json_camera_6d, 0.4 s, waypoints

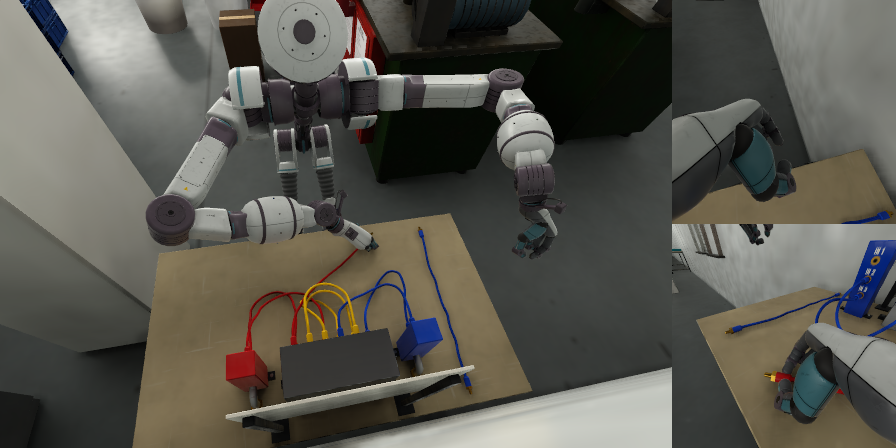R 118 62 1227, 33 20 92, 70 60 -39, 1, tips 24 41 133, 27 71 135, 9 53 85. L 572 102 973, -29 89 35, -88 -11 -46, 16, tips 24 -33 133, 25 -84 135, 9 -54 93. Base. Camera 1069, 3 -56 -83
{"right": {"position": [0.118, 0.062, 1.227], "rotation": [0.634, -0.771, -0.061, 0.697, 0.604, -0.386], "gripper": 0.001, "thumb": [0.024, 0.041, 0.133], "index": [0.027, 0.071, 0.135], "middle": [0.009, 0.053, 0.085]}, "left": {"position": [0.572, 0.102, 0.973], "rotation": [0.372, 0.448, -0.813, -0.881, -0.106, -0.461], "gripper": 0.016, "thumb": [0.024, -0.033, 0.133], "index": [0.025, -0.084, 0.135], "middle": [0.009, -0.054, 0.093]}, "base": [0.000, 0.000, 0.000]}

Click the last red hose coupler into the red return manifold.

{"right": {"position": [0.098, 0.066, 1.140], "rotation": [0.768, -0.623, -0.152, 0.501, 0.731, -0.463], "gripper": 0.001, "thumb": [0.027, 0.060, 0.123], "index": [0.031, 0.053, 0.124], "middle": [0.009, 0.053, 0.081]}, "left": {"position": [0.572, 0.102, 0.973], "rotation": [0.373, 0.450, -0.811, -0.883, -0.098, -0.460], "gripper": 0.016, "thumb": [0.024, -0.032, 0.133], "index": [0.026, -0.084, 0.135], "middle": [0.009, -0.054, 0.091]}, "base": [0.000, 0.000, -0.001]}
